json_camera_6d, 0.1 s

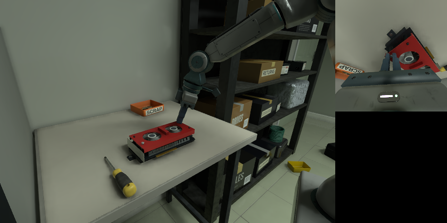R 47 31 670, -29 87 39, -6 39 -92, 7. Base. Camera 332, 0 -94 -35
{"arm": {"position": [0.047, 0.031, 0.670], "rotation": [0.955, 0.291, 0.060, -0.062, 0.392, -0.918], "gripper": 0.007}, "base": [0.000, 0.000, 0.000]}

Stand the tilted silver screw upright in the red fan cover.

{"arm": {"position": [0.049, 0.029, 0.669], "rotation": [0.936, 0.343, 0.084, -0.065, 0.403, -0.913], "gripper": 0.000}, "base": [0.000, 0.000, 0.000]}
